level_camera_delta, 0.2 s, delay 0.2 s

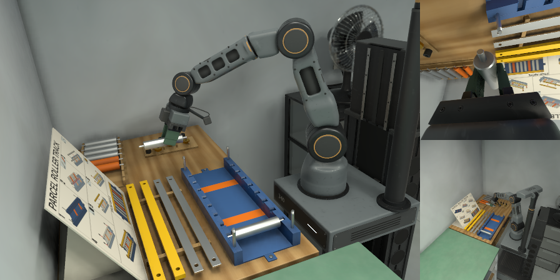R -168 465 1041, -40 91 -9, 32 4 -95, 27. Base. Camera 616, -3 42 91, 100 8 0

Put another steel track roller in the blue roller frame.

R613528485497498498473
